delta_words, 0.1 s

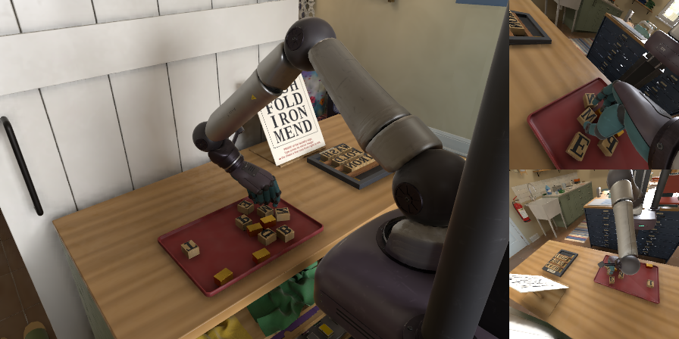R 9 586 863, 14 98 13, 90 -7 -44, 25, tips 15 19 124, 15 75 125, 6 44 74, -10 40 66, -22 39 59. Base. Camera 636, -2 49 87, 100 3 0

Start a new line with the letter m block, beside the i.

R down 3 tipaway 4 cw 17 tipleft 1 close 1t500500500i499500500m500500500r500500500l500500499 B500500500
